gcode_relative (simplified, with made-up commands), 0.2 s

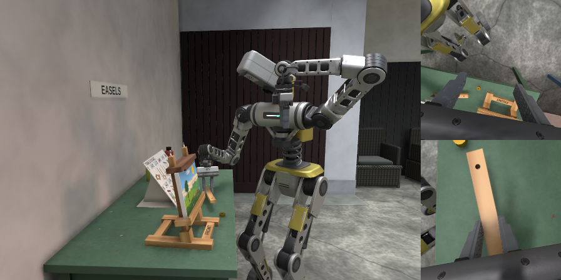R 329 -225 744, 18 29 -94, 86 -52 0, 25. L 270 165 1103, -9 -3 -99, 73 67 -9, 78. Base. Camera 1212 782 1198, -66 -74 -14, -74 67 -1

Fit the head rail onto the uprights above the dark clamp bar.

T1 G91 G1 X4.7 Y6.1 Z40.8 A-0.1 B0.4 C-0.3 S0.2
